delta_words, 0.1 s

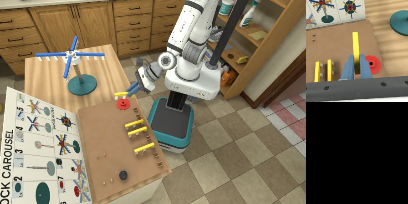R -59 570 478, -70 68 -23, -31 0 95, 11. Base. Camera 1605, 7 80 60, 100 -9 0

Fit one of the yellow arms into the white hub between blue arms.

R left 23 up 51 away 16 tipnear 2 cw 7 tipleft 5 close 11 B500500500
